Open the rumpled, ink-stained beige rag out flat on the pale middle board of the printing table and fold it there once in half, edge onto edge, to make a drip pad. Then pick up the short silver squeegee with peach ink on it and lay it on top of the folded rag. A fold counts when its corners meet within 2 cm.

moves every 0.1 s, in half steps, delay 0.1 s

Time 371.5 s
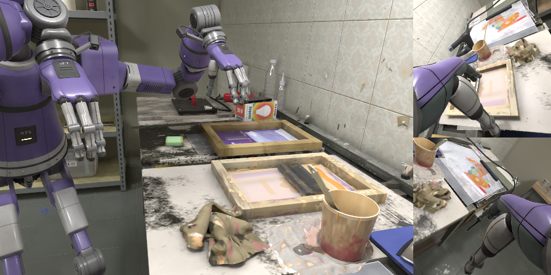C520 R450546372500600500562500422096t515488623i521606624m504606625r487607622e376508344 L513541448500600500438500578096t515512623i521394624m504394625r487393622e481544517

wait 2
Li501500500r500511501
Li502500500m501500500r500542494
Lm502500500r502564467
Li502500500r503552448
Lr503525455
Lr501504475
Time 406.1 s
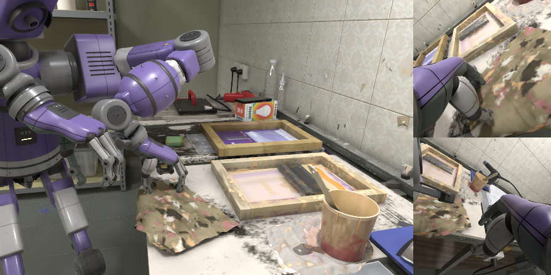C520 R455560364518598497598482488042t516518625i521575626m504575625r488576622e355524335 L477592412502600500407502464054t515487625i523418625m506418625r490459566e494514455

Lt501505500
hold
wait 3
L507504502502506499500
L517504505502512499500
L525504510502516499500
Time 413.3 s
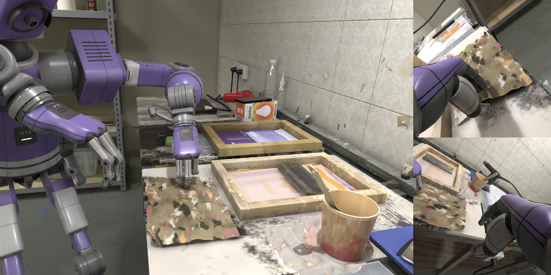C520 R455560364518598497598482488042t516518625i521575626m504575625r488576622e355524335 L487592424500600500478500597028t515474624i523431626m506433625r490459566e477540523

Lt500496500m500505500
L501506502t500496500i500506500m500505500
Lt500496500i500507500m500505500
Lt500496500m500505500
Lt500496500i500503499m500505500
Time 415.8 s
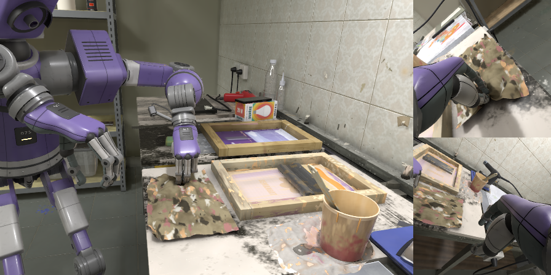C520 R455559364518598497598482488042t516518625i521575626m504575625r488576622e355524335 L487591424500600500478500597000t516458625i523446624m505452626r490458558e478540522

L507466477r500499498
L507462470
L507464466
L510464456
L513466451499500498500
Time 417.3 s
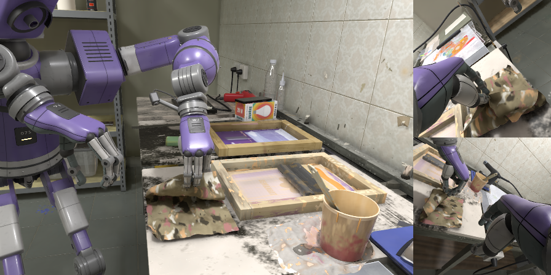C520 R455560364518598497598482488042t516518625i521575626m504575625r488576622e355524335 L495576393500600500478500597000t516458625i523446624m505452626r490457555e493510489

hold
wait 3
L502508493
L505518483500502500500e506506481
L508528474
L509532471498502501500
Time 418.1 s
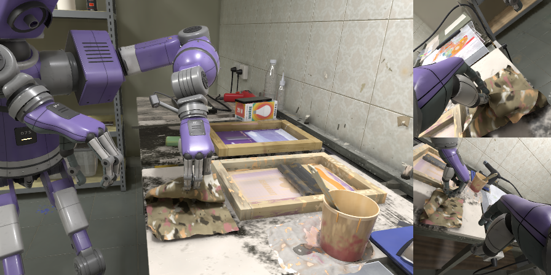C520 R455559364518598497598482488042t516518625i521575626m504575625r488576622e355524335 L495577391500600500478500598000t516458625i523446624m505452626r490457555e493510487

L508530474
L506528481500502500500
L504528486
L502528489
L503524490
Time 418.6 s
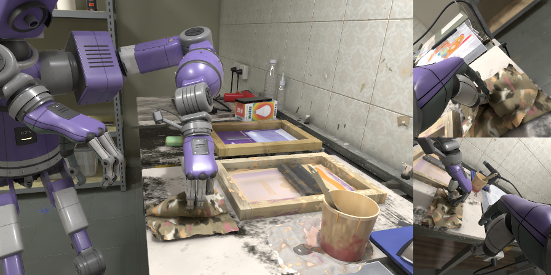C520 R455560364518598497598482488042t516518625i521575626m504575625r488576622e355524335 L497586385500600500480500598000t516458625i523446624m505452626r490457555e495511479

L502520493
L502512495
hold
hold
hold
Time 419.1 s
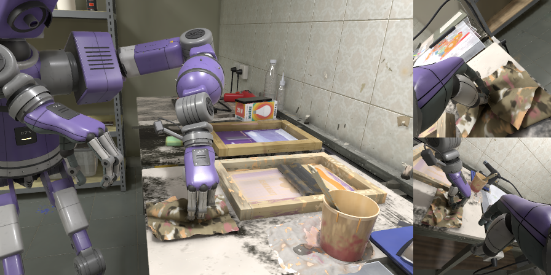C520 R455559364518598497598482488042t516518625i521575626m504575625r488576622e355524335 L497590383500600500480500598000t516458625i523446624m505452626r490457555e495512476

hold
L501500496
L502502493
L501502491
L502500493
L501500496
L501500497500498500500
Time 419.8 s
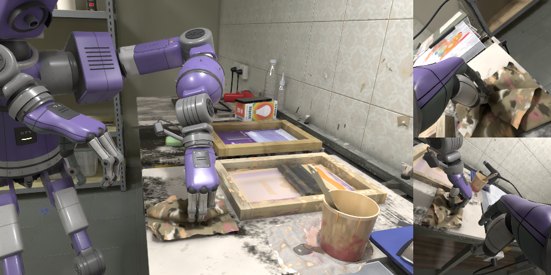C520 R455560364518598497598482488042t516518625i521575626m504575625r488576622e355524335 L498590382500600500480500598000t516458625i523446624m505452626r490457555e495512475

hold
hold
Li498508496
Lt501481491i499503498m500506495r500501502
Lt500501498i500494501m501491499r500501505
Lt499515500i501488502m501485499r500503509
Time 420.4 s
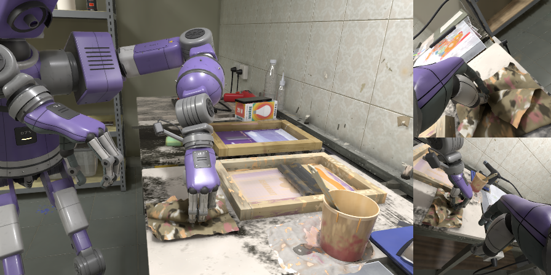C520 R455560364518598497598482488042t516518625i521575626m504575625r488576622e355524335 L498590382500600500479500598000t516457624i523444624m506451625r490458556e495512474

Lt498519501i500488502m500482500r500502508
Lt498518501m500485501
Lt499507500i500497500m500493501r500500502
Lt500501500
hold
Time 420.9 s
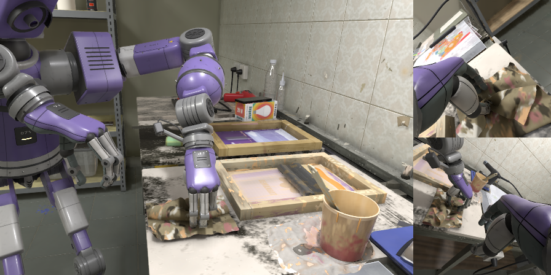C520 R455560364518598497598482488042t516518625i521575626m504575625r488576622e355524335 L498590382500600500479500598028t515475624i524432626m506431626r490460565e495512474

Lm500501500
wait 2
L501492491
L502482482t500497500i500503500m500503500
L503472478t500495500i500506500m500505500
L500468483t500495500m500505500
L495454487500496500500t500498499i500502499m500502499
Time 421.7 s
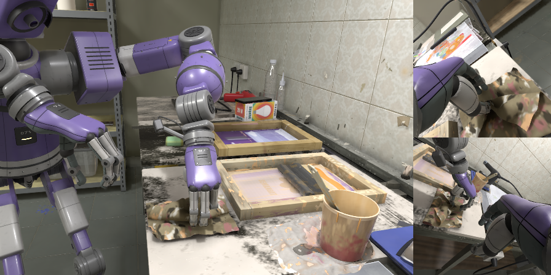C520 R455560364518598497598482488042t516518625i521575626m504575625r488576622e355524335 L498587379500600500479500598023t515472624i524435626m506435626r490460566e495510472

L490444491500492500500t501490497i499505498m500505498r500500499
L487446494500490500500t500499500i500501500m500501500r500500501
L490458495500492500500t500493498i500504499m500504499r500500499
L495476498t501488497i499506499m499506498r500500497
Lt500502501i500499501m500499501r500500501
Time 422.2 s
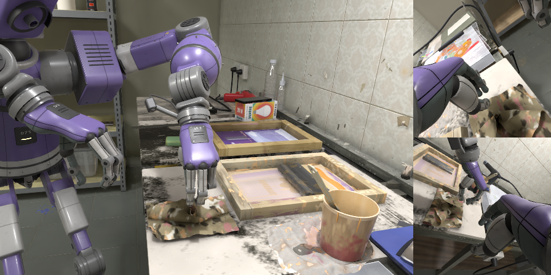C520 R455559364518598497598482488042t516518625i521575626m504575625r488576622e355524335 L496574376500600500473500596011t515466623i523440625m506439625r490460566e493504472

Lt500502501i500499501m500499501r500500501
Lt499509503i501495501m500495502r500500502
L501502502t499502501i501501500m500501500
L500508513t500499500i500501500
L497520528497500499500t500499500i500501500m500502500
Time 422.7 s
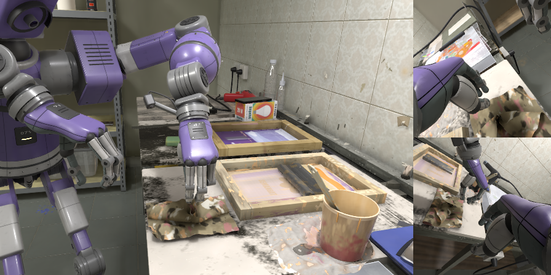C520 R455560364518598497598482488042t516518625i521575626m504575625r488576622e355524335 L496573376500600500473500596012t515466624i524440625m506439625r490460566e493504472

L497534552493498498500t500496499i499501499
L494546570493498498500t501491498i499503499m500503499r500499498e505546576
L494546570494500500500t500499500i500500501m500501500r501500500
L496542561496500499500t500497499i500502500m500502499r500500499
L497538539t499506502i501499501m500499501r500500502
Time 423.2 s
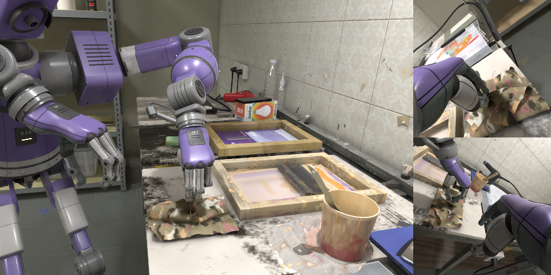C520 R455560364518598497598482488042t516518625i521575626m504575625r488576622e355524335 L495582390501600495472505596002t516459623i523443625m506443624r490459565e494512487

L498538520r500500501
L500536506500500500500
L501530502m500499500
L500518500
hold
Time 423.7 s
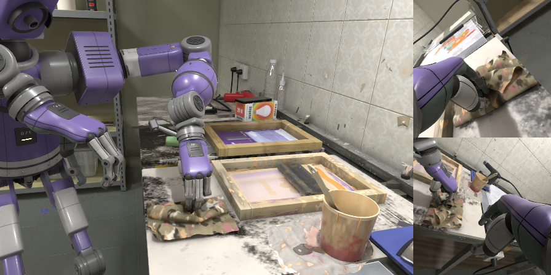C520 R455560364518598497598482488042t516518625i521575626m504575625r488576622e355524335 L495592395502600494472506596008t515465625i524441626m506442625r490460566e494518491

Lt501500500
hold
hold
L501506502498500501500
L503506501t501503500i500498500m500498500
L504506499t502504500i500497500m500497500
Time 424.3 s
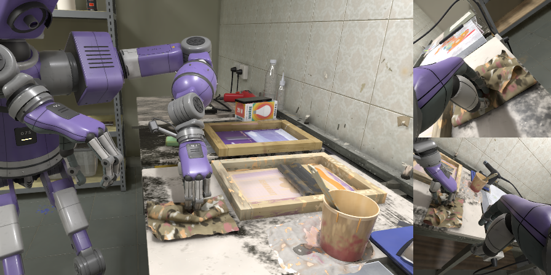C520 R455559364518598497598482488042t516518625i521575626m504575625r488576622e355524335 L495592395502600493472507596008t514465624i524441626m506441625r490460566e494518491

L502504495i500498500m500498500
L502502493t501507500i500496500m500496500
L502502493m500497500
L502502495t501509500i500494500m500494500
L502500495t501506500i500497500m500497500
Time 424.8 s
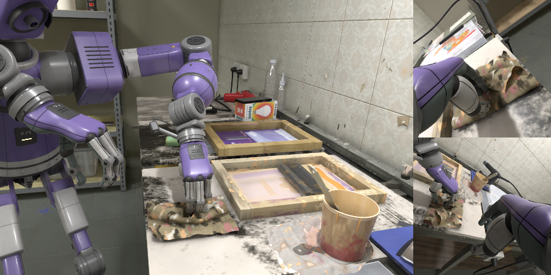C520 R455560364518598497598482488042t516518625i521575626m504575625r488576622e355524335 L495592394502600493472507596019t515471624i524437626m506436625r490460566e494518490

L502502493t501510500i500495500m500494500
L502502493m500497500
L502500493502500499500t501510500i500494500m500494500
L502500495
L502502495t501509500i500494500m500494500
